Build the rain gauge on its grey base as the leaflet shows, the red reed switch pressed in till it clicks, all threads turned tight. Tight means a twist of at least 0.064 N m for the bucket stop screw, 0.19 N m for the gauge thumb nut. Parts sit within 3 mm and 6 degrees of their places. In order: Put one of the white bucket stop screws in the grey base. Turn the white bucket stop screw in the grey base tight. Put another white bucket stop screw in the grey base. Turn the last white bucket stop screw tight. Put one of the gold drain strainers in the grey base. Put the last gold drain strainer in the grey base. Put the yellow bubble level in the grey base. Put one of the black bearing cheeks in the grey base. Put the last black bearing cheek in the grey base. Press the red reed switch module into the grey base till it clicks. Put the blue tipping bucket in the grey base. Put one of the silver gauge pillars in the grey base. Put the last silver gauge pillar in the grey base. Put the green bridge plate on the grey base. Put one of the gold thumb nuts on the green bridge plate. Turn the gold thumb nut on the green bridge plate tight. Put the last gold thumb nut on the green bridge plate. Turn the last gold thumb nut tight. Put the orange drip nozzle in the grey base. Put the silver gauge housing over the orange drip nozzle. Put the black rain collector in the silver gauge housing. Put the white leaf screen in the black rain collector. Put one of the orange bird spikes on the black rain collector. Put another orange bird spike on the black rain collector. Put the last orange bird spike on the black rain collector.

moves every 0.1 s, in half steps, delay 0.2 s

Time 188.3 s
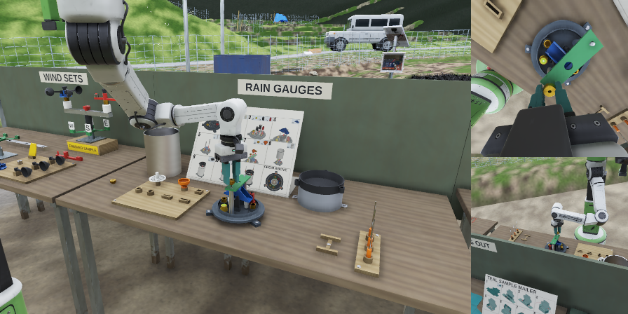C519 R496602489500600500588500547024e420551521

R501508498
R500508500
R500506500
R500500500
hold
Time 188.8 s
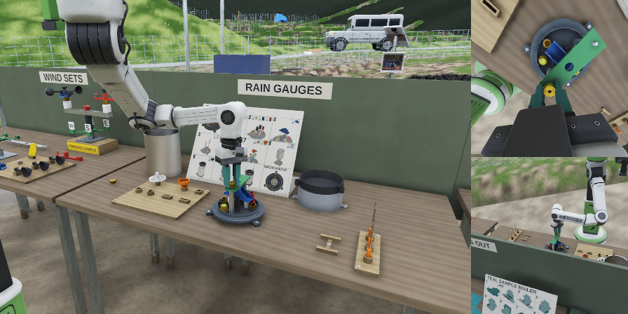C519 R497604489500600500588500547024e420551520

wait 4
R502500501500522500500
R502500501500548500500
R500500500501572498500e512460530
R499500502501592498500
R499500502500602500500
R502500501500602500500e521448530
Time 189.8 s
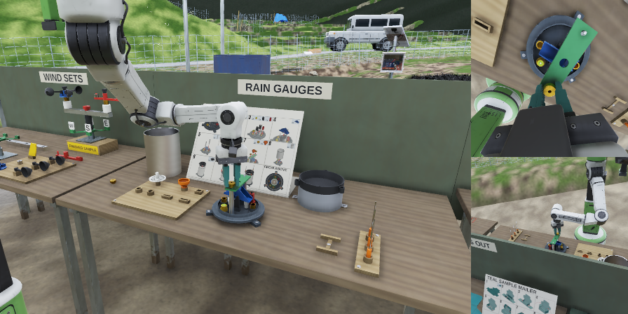C519 R497604489500600500598500518024e421547524

R502500501501602498500
R502500501501602498500
R499500502501604498500e525448523
R501500503500604500500
R501500503500602500500
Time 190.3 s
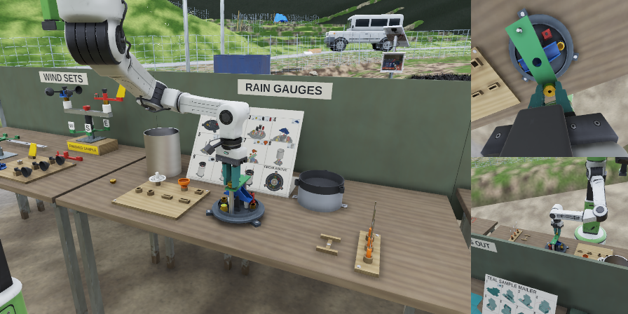C519 R497604489500600500572500431024e426534531

R502500501501602498500e525454514
R502500501501602498500
R501500503501604498500
R499500502501604498500e524456509
R499500502501602498500
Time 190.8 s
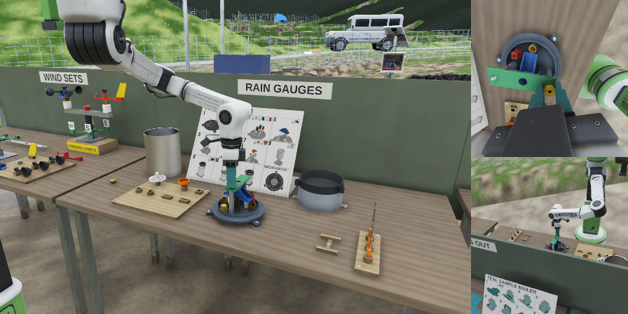C519 R497604489500600500486499401024e433521536

R502500501500602500500
R502500501500604500500e527458504
R502500501501604498500
R499498502501602498500
R499498502501602498500
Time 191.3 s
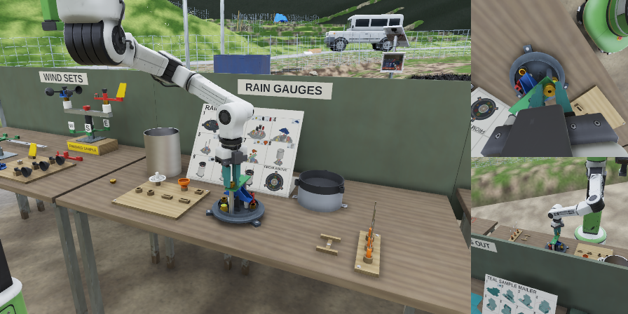C519 R497604489500600499411500454024e439511537

R499498502501602498500e523466498
R502498501500602500500
R502498501500602500500e526464497
R502498501501602498500
R499498502501602498500
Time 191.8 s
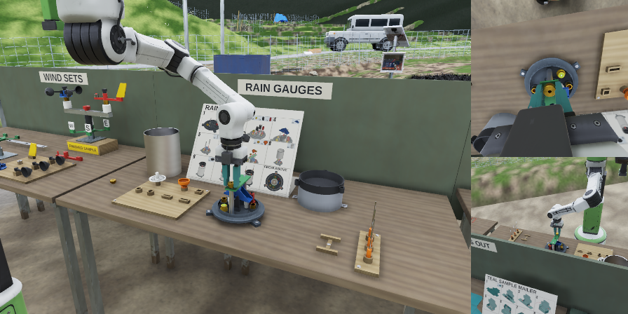C519 R497604489500600499411500545024e445502537

R499498502501602498500e520470494
R499498502500600500500
R500498500500582500500
R500498500500560500500
R499498502500534500500
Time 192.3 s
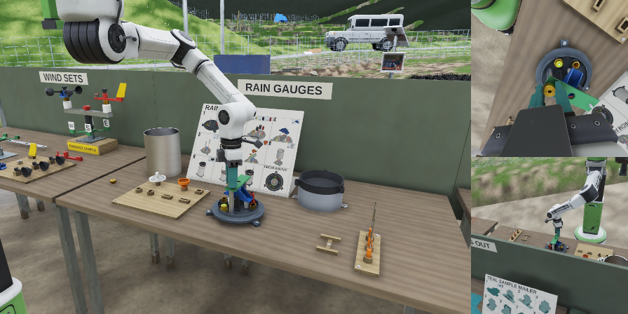C519 R497604489500600500484500599024e451495536

hold
hold
hold
R499498502500500500510
R499498502500500500508
hold
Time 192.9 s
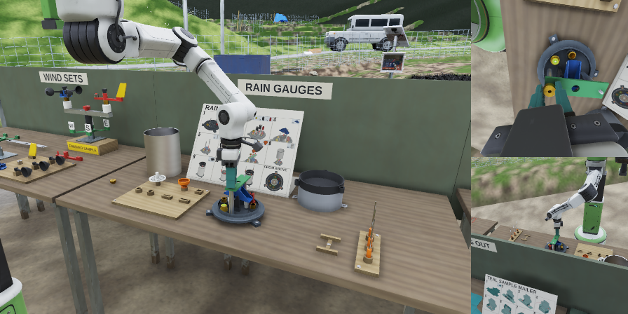C519 R497604489500600500513500599024e452494535

hold
R500500500500498500500
R501500498
R501500498500488500500
R501500498500466500500e496502503
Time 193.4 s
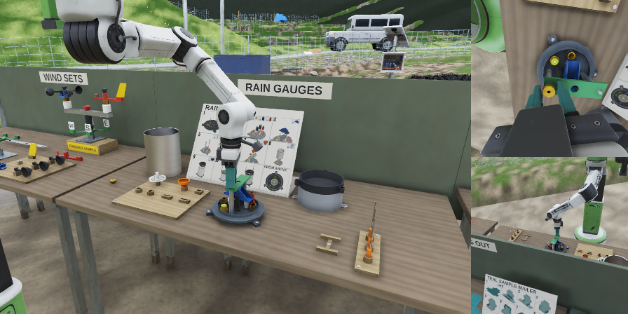C519 R497604489500600500513500599032e452494535

R500500500500438500500
R500498500500412500500
R500498500500396500500e480524506
R500500500500392500500
R498500499502390501500
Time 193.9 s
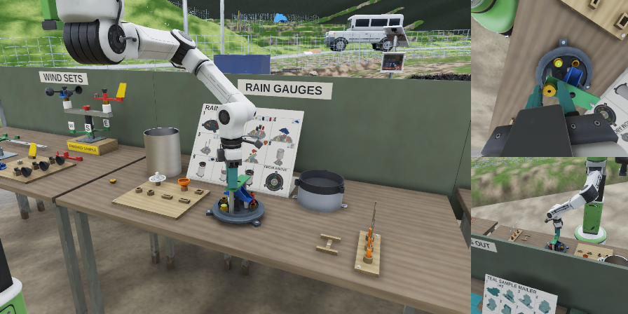C519 R497604489500600500470500596032e450496536

R500500500502390501500e480528504
R501500498500390500500
R500500500500390500500e477532502
R498500499500390500500
R498498499500390500500e478532499
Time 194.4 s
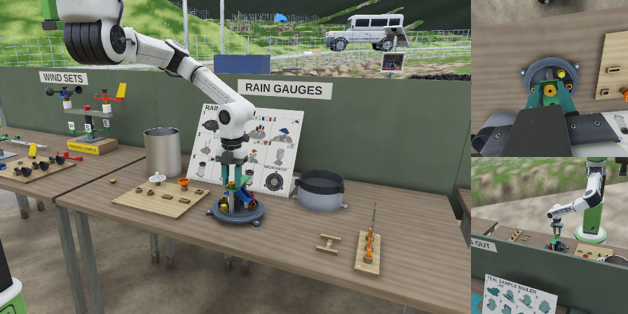C519 R497604489500600500403500525032e444504537

R500498500502390501500
R500500500502390501500
R500500500500390500500e476540495
R500500500500390500500
R500500500500390500500
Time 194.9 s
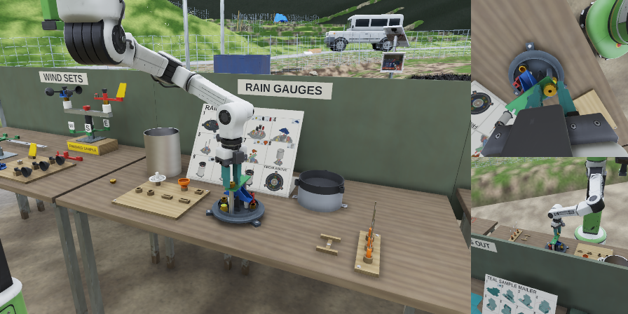C519 R497604489500600500429500430032e437514537

R501500498500390500500e476542491
R500498500500390500500
R500498500500390500500
R500500500500390500500e477548483
R500500500502390501500
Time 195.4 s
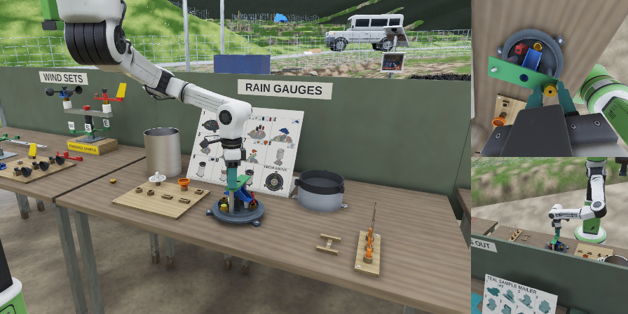C519 R497604489500600500523500403032e430526535

R500500500502390501500
R498500499500390500500e478550472
R498500499500392500500
R501500498500392500500
R501500498500402500500e486548469
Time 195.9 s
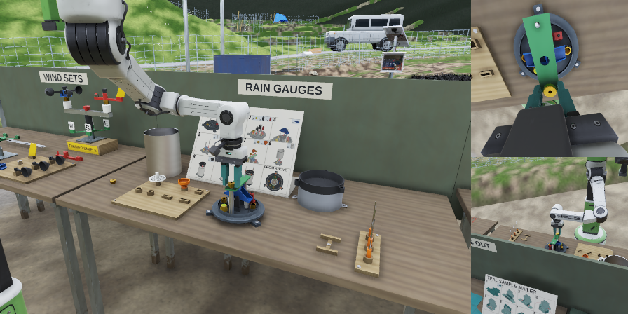C519 R497604489500600500595500469032e424539529

R500500500500424500500
R500500500500454500500
R500498500500480500500
hold
hold
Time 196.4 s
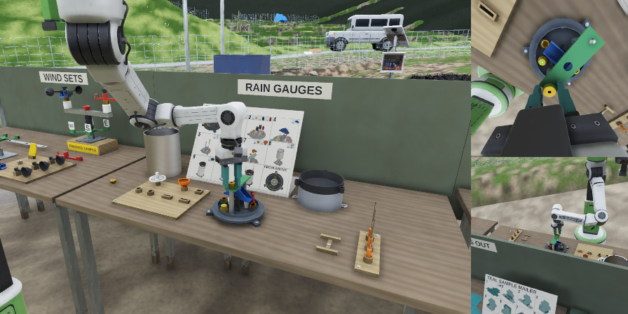C519 R497604489500600500590500544032e420551521

R500500500500502500468
hold
hold
hold
hold
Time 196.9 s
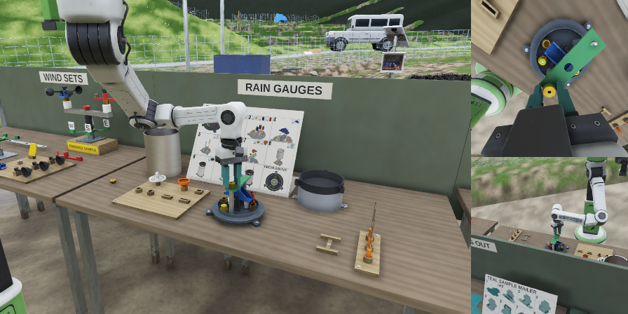C519 R497604489500600499589500546027e420551521

hold
R500500500503510499500
R500500500501532498500
R501500498500562500500e512466526
R501500498500588500500
R500500500500604500500e521444536
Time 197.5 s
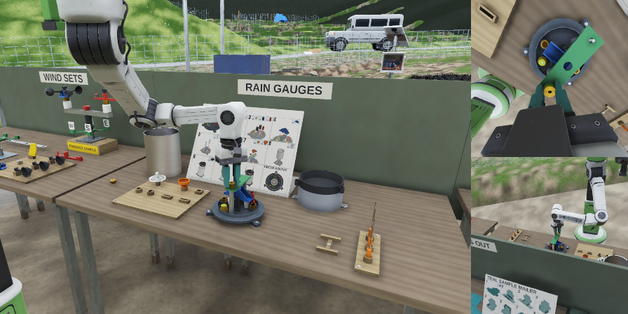C519 R497604489500600500593500536025e420549522

R500500500500608500500
R500500500500610500500
R500500500500610500500e526446525
R500500500500610500500
R500500500501610498500e526448519
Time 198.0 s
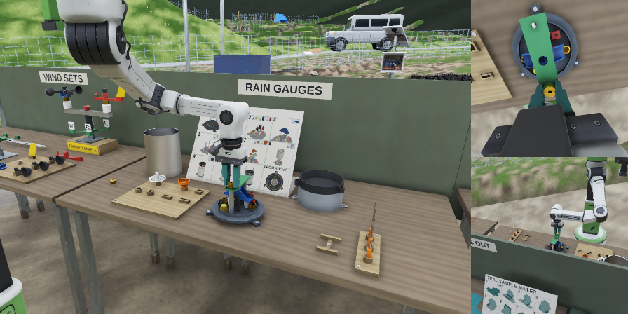C519 R497604489500600500585500447024e426536530

R500500500501610498500
R500500500500610500500
R500500500500610500500e527452513
R499500502500610500500
R499500502500610500500
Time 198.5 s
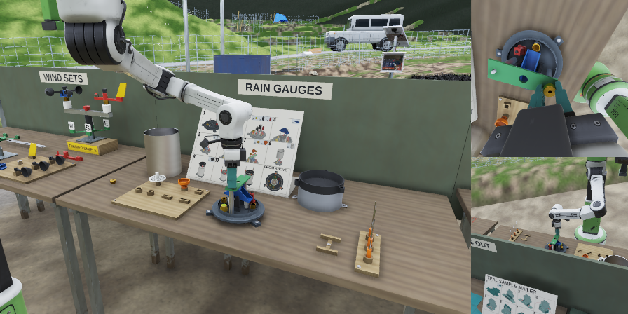C519 R497604489500600500499500400024e432523535

R499500502500610500500e524460505
R499500502500610500500
R499500502501610498500e526460501
R499500502501610498500
R499500502502610501500
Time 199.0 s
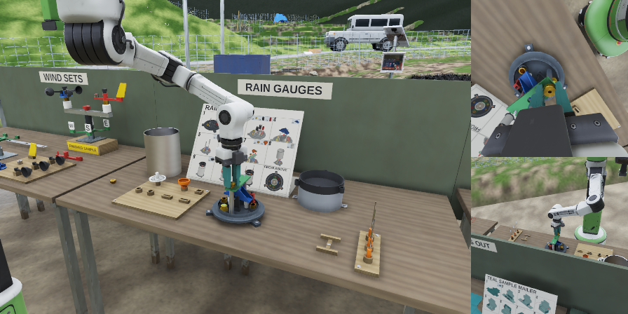C519 R497604489500600499414500449024e439511537

R501498503502610501500e528464497
R501500503501610498500
R501500503501610498500e524466496
R501498503500610500500
R501498503500610500500
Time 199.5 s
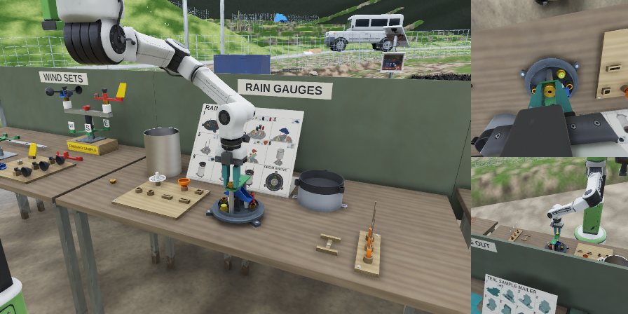C519 R497604489500600500412500547024e446502537

R501498503501610498500e520472494
R501498503501598498500
R502498501501574498500
R502498501500546500500
R502498501500522500500
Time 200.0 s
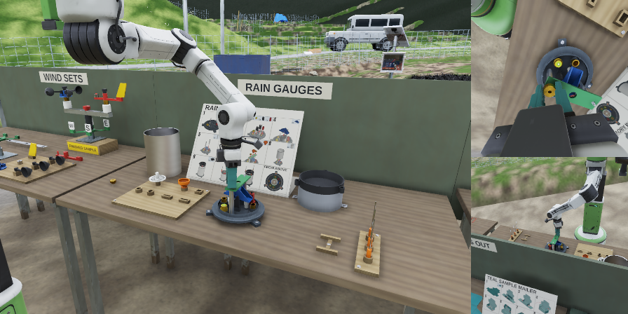C519 R496604489500600500491500600024e452494535

hold
hold
R502498501501498498510
R502498501501498498508
hold
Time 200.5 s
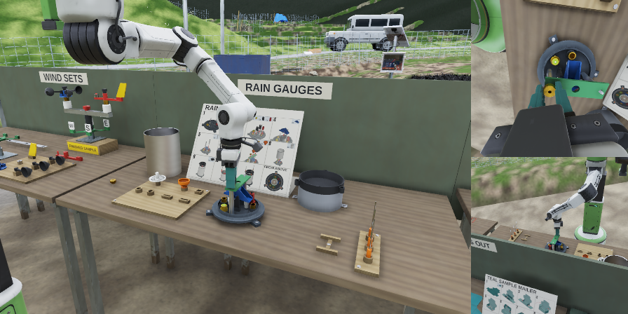C519 R496604489500600500513500599024e453494535

R502498501500500500500
hold
R500500500
R500500500500496500500e502494501
R500500500500476500500
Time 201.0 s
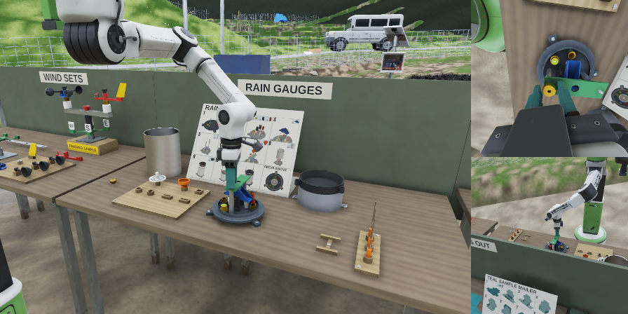C519 R497604489500600500513500599032e452493535

R500500500500454500500
R498500499500426500500
R499498497500402500500e481520507
R498500499500392500500
R500500500500390500500e480528504
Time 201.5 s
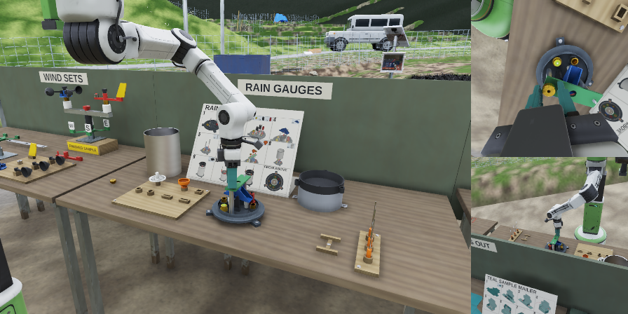C519 R497604489500600500480500598032e451496536

R500500500500390500500
R500498500502390501500e484528501
R499500497500390500500
R501500498500390500500e477532502
R500500500500390500500
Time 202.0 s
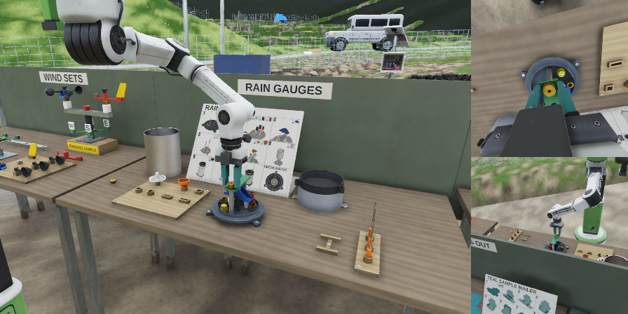C519 R497604489500600500406500534032e445503537

R500500500500390500500
R500500500500390500500e477536498
R500498500500390500500
R500498500502390501500
R498500499500390500500e479540493
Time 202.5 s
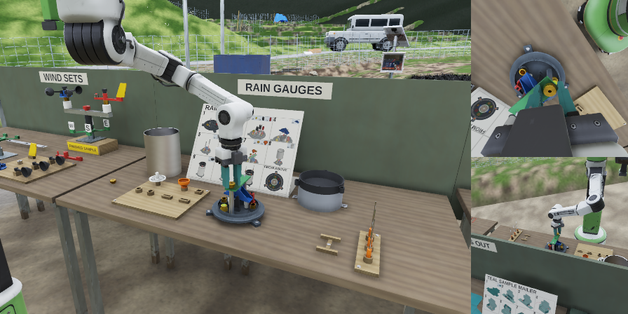C519 R497604489500600500422500437032e438513537

R501500498500390500500
R500500500500390500500
R500500500500390500500e475544486
R500500500500390500500
R500500500500392500500
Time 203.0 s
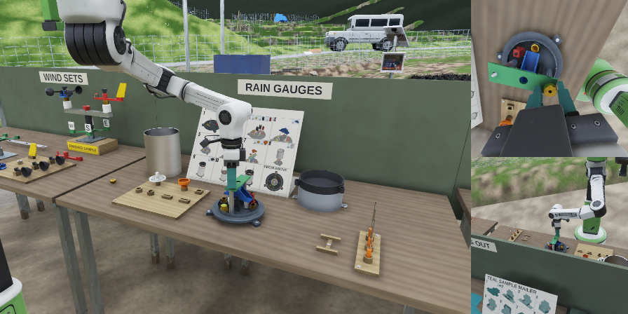C519 R497604489500600500513500401032e431524535

R500500500500390500500e479550479
R501498498500390500500
R501500498500390500500
R500500500500390500500e479552468
R500500500500394500500
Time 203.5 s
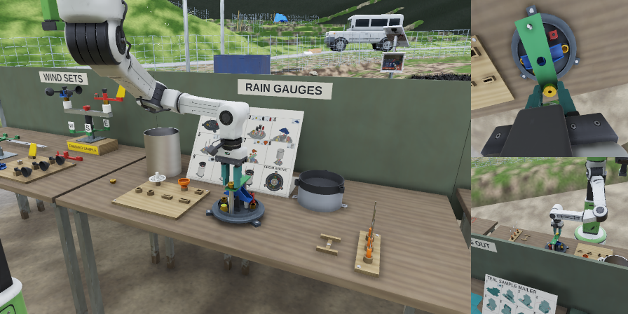C519 R497604489500600500591500460032e425537530

R500500500500414500500
R498500499500438500500e491528481
R500498500502468501500
R500498500502490501500
hold
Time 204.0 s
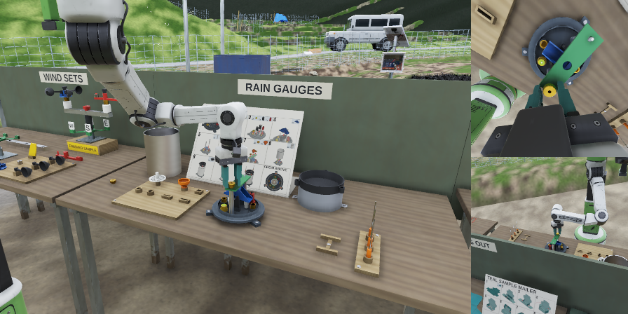C519 R497604489500600500591500542032e420550522

R501500498500500500468
hold
R500500500
hold
hold
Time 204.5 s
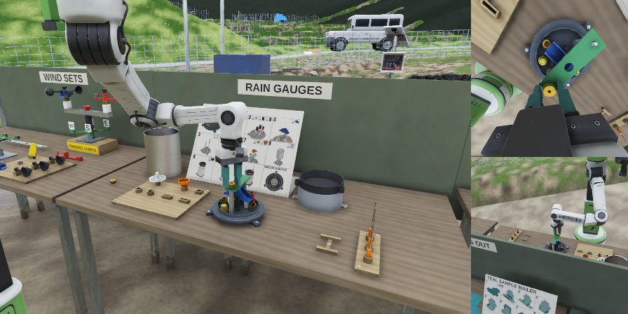C519 R497604489500600500588500547032e421550522

hold
R500500500500504500500
R500500500500522500500
R500500500500546500500
R500500500500576500500e512460527
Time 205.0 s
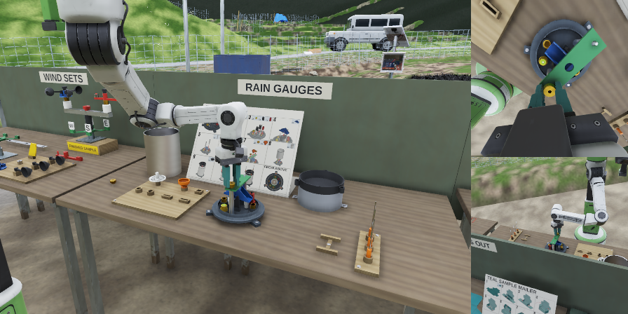C519 R497604489500600500589500546025e421550522

R500500500498598499500
R500500500500608500500e520444533
R500500500500610500500
R500500500500610500500e525446527
R500500500500610500500
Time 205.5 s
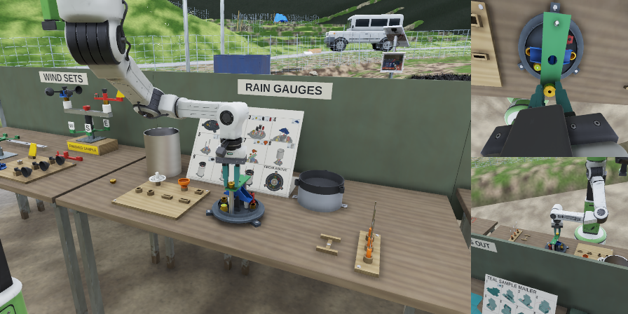C519 R497604489500600500597500475025e424539529

R500500500500610500500e526448521
R500500500501610498500
R500500500501610498500
R500500500500610500500e527452513
R500500500500610500500
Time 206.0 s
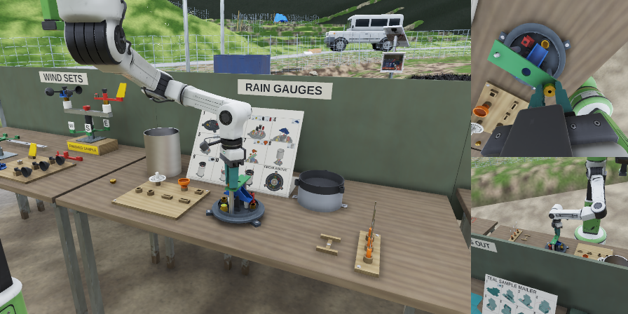C519 R497604489500600500529500404025e431526535

R499498502500610500500
R499498502500610500500e529458505
R499498502502610501500
R499498502503610499500e530458501
R499498502501610498500
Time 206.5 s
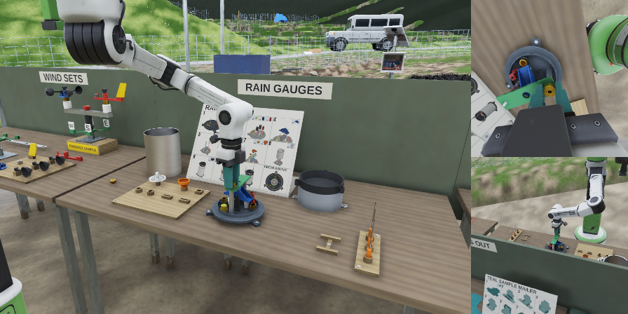C519 R497604489500600499433499426025e437514537

R499498502500610500500
R499498502500610500500e528462497
R499498502500610500500
R501498503501610498500
R501498503501610498500e525466494
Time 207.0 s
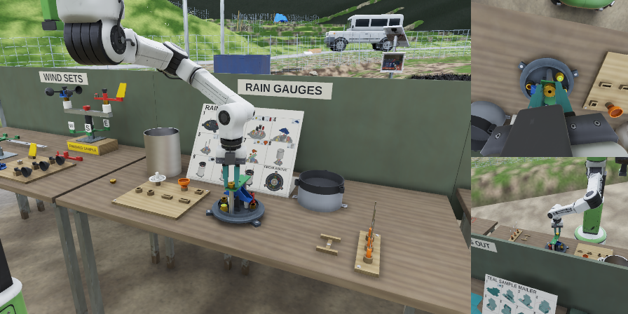C519 R497604489500600499402500519024e444504537

R501498503501610498500
R501498503501610498500
R501498503501606498500
R502498501501586498500e519478493
R502498501500562500500
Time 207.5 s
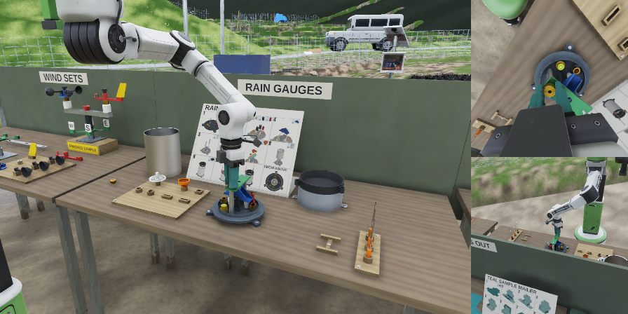C519 R497605489500600499465500594024e450496536

R502498501500534500500
hold
hold
R500498500501500498510
R500498500501498498508
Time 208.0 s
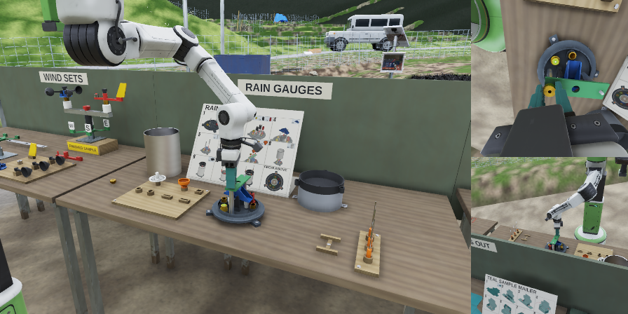C519 R497605489500600500513501599024e453493535

R502498501500498500500
hold
R500500500500496500500
R498500499500478500500
R498500499500454500500
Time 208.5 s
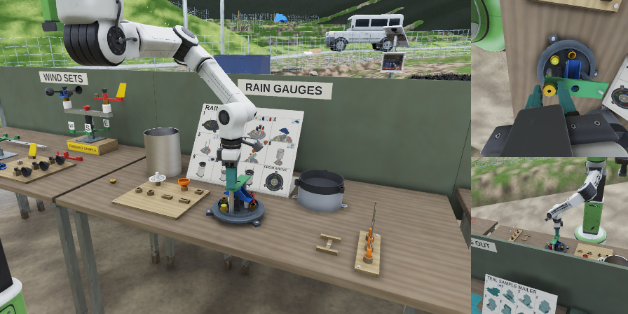C519 R497604489500600500513500599032e453493535

R500500500502424501500e489516504
R500498500502402501500
R500500500500394500500e482522505
R500500500500390500500
R501500498500390500500
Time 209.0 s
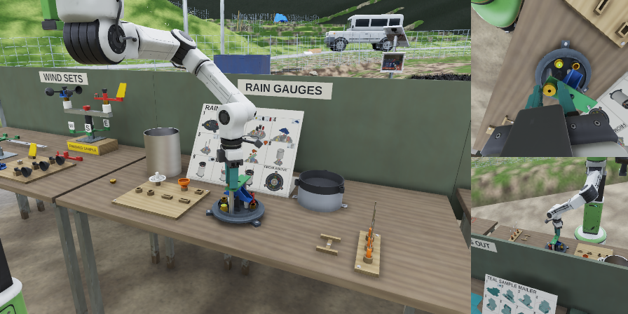C519 R497604489500600500461500592032e450496536

R500500500500390500500e475528506
R498500499500390500500
R500498500502390501500
R500500500502390501500e479532501
R500500500500390500500
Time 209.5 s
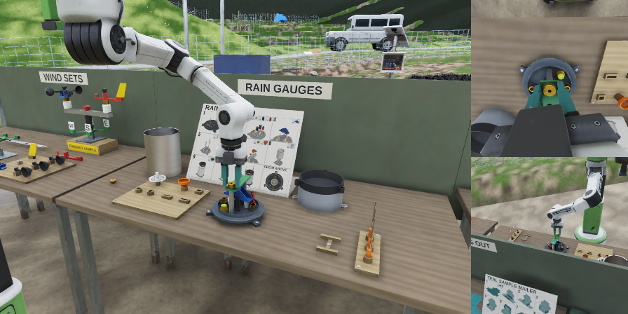C519 R497604489500600499401500515032e444504537

R500498500500390500500
R498498499500390500500e478536496
R501500498500390500500
R501500498500390500500
R500500500502390501500e477542492
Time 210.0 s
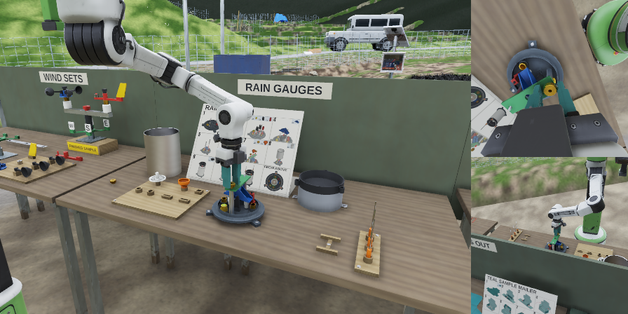C519 R497604489500600500436500423032e437514537

R500500500502390501500
R500500500500390500500e477542487
R498500499500390500500
R500498500500392500500
R500500500500392500500e478548481
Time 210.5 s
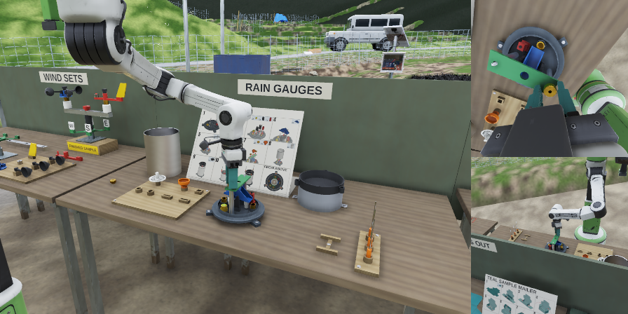C519 R497605489500600500533500406032e431526534

R500500500500390500500
R500500500500390500500
R500500500500390500500e479552470
R500500500500394500500
R501498498502414501500
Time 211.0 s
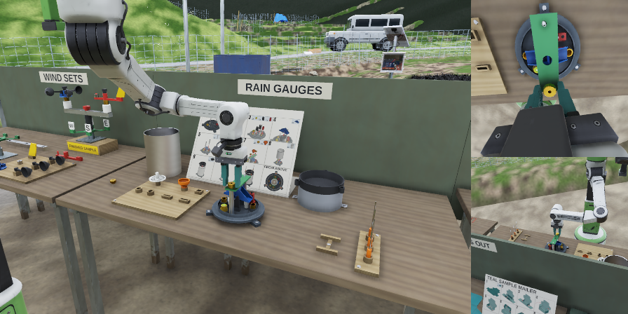C519 R497604489500600500598500479032e424540528

R499500497502438501500e492528479
R500500500500466500500
hold
hold
R500500500500502500468
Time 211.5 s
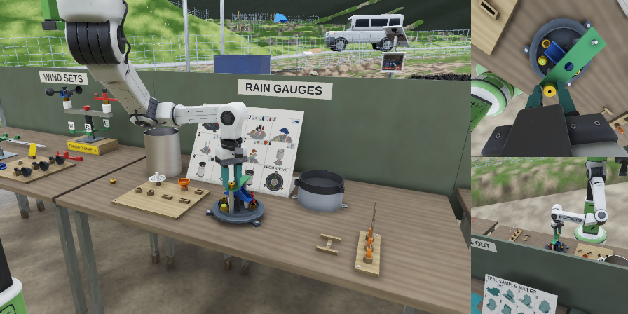C519 R497604489500600500589500546032e421549522

hold
hold
hold
hold
hold
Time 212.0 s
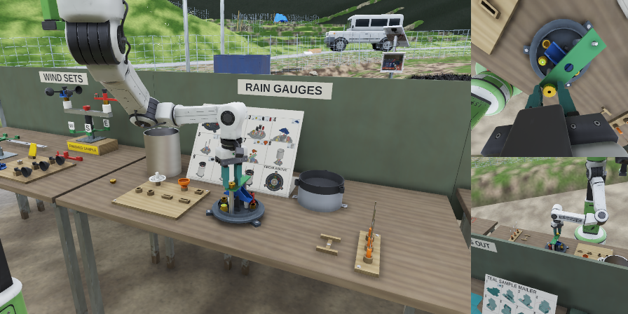C519 R497605489500600500589500546030e421549522

R500498500500502500500
R500498500500522500500
R500498500501546498500
R500498500501576498500e515458529
R500498500500598500500
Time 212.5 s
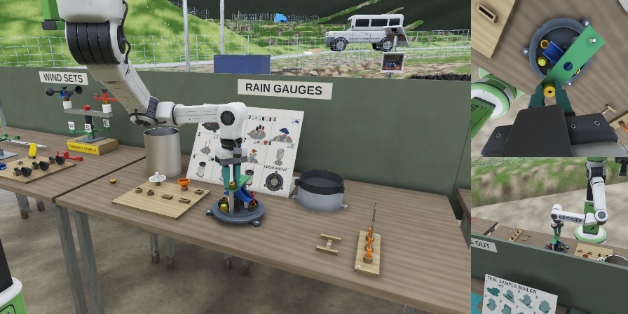C519 R497605489500600500593500536025e421548523

R500498500500608500500
R500498500500610500500e526444530
R500498500500610500500
R500498500501610498500e527444523
R500498500501610498500
